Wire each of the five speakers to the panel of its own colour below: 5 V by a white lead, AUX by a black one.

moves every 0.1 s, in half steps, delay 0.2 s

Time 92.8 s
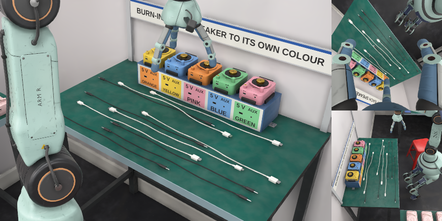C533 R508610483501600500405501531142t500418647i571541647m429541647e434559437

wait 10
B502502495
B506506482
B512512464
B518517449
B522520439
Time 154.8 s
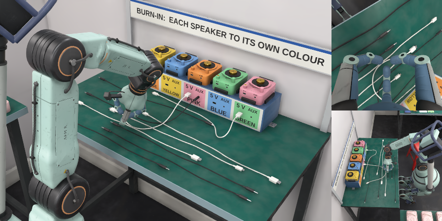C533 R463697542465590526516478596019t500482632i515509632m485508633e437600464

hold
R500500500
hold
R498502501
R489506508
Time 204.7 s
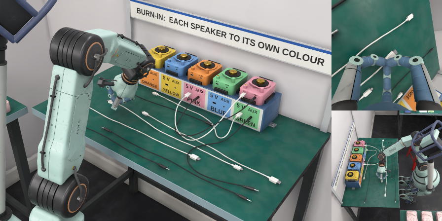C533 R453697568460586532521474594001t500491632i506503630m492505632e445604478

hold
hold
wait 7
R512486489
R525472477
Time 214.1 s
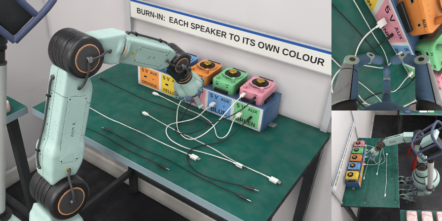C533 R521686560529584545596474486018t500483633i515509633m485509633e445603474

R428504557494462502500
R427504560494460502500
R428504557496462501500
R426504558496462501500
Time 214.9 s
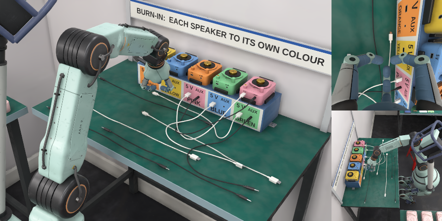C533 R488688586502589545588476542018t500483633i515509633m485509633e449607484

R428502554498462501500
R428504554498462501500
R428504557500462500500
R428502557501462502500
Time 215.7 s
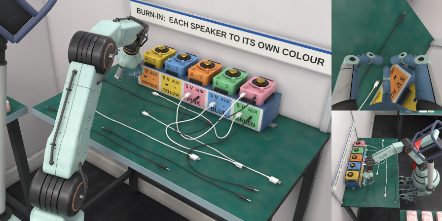C533 R456689610478590537550478584018t500483633i515509633m485509633e449618505

R436524548500466500500
R449542539500474500500
R470548524501484502500
R489544508
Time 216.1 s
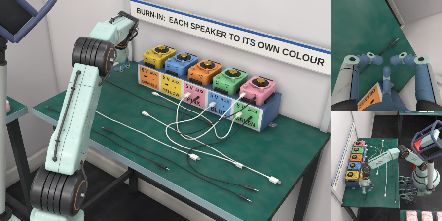C533 R441693621469590529527479594018t500483633i515509633m485509633e446629518

R500524500
R502508499
hold
hold
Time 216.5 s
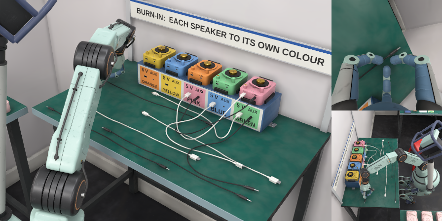C533 R439700623467590528522478595018t500483633i515509633m485509633e446631520

R490504510500502500500
R480510520500504500500
R478518521
R484522516500502500500
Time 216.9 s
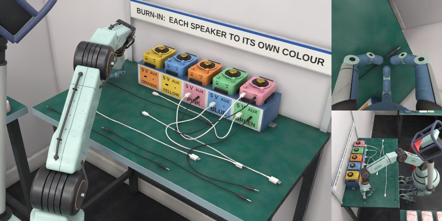C533 R437701625467590529523478595018t500483633i515509633m485509633e445632522

R493522510
R496518505
R498510501
hold
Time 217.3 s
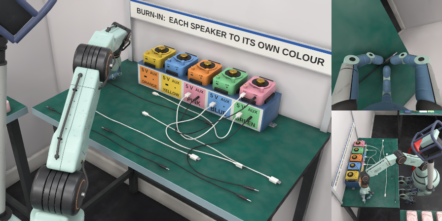C533 R434705628467590529525478594018t500483633i515509633m485509633e445635524

Rm499500500
Rt500499500
Rt500505500i496498500m504497500
hold
Ri496498500
R500500500
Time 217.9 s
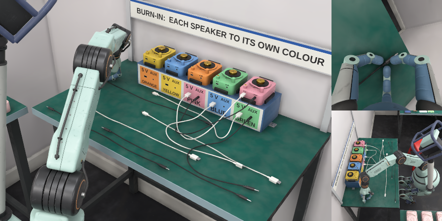C533 R434706628468590529525478594015t500485632i514508633m487508632e445635524

Rt500501499i497498498m503499498
Rt500504498i494497497m505497497
Rt500505497i493496495m507496495
Ri495497497
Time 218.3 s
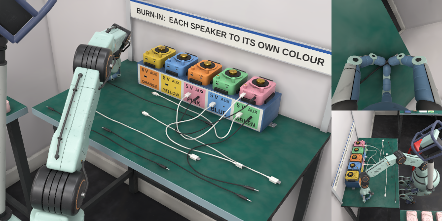C533 R434706628467590529525478594007t500488632i510506632m490506632e445635524

Rt500505497i497498499m506496496
Ri499499501m506495496
hold
Rt500506496
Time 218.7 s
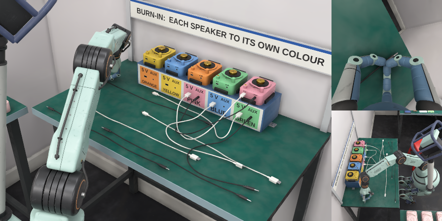C533 R434706628467590529525478594002t500489632i506503629m492506631e445635524

R500502500m506494495
hold
Ri500501502m505494496
Rt500505496
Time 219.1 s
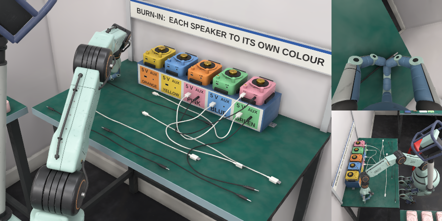C533 R434706628467590529525478594002t500489632i506503629m492506632e445635524

Rm505494495
R500496500
R500488500t500506496m505493495
R502476499t500506495
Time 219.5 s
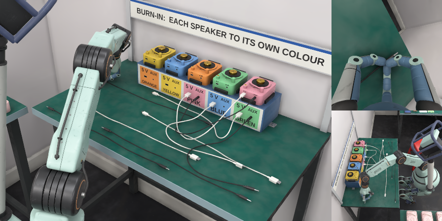C533 R434706628467590529525478594002t500489632i506503629m492506632e445635524

R503468498i499500500
R503466498t500506496i496497497m507496495
R503468498
R503480498t500504497i497498498m506496496
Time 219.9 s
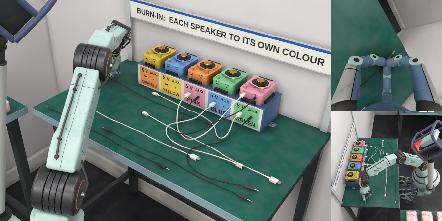C533 R435700627467590529525478594002t500490632i506503630m492505632e445634523

hold
R500500500
hold
R499498498
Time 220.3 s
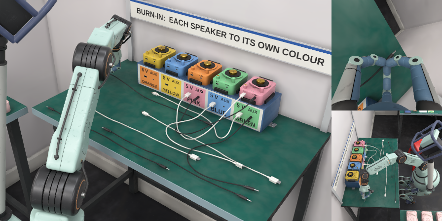C533 R435697627467590529525478594001t500490632i506503630m492505632e445633522

R497480492502506503500
R492460486507510507500
R487434475510516510500
R482416468514520512500
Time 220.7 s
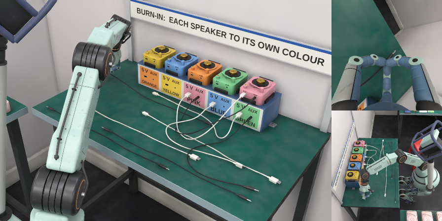C533 R435694626467589532528477593001t500490632i506503630m492505632e445629519

R470410462515524514500t500505497i496498498m507495495
R456410460515524514500
R445420461514522512500
R433428462513520511500
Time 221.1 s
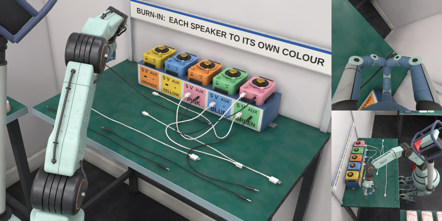C533 R429676619465581546544471585001t500490632i506503630m492505632e443614502

R420438461510520510500
R414448463507518507500
R410456464506516505500
R410462461506518505500
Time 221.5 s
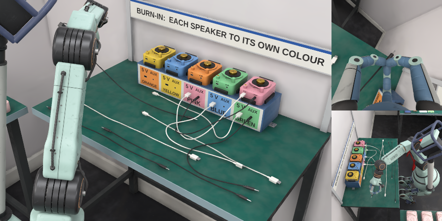C533 R413660612467574559559468574001t500490632i505503630m492505632e439606486

R429472445506522505500
R459482429505528504500
R510500424502528503500
R554516427498524501500
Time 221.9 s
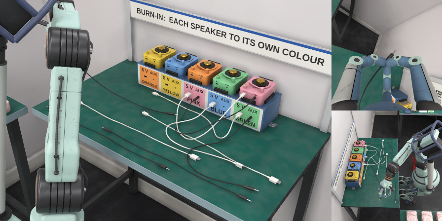C533 R397653601475570567571466562001t500490632i505503630m492505632e440602474

R577526432496522501500
R584528435494522499500
R583528438494522499500
R581528437494522499500
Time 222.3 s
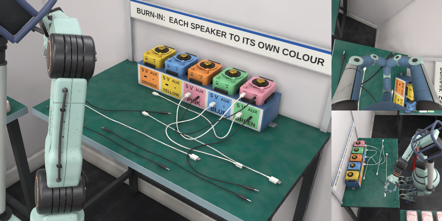C533 R408656585487570571581467548001t500490632i506503630m492505632e446601458

R581528437494522499500
R581526437494522499500
R582528439494522499500
R582528439494520499500
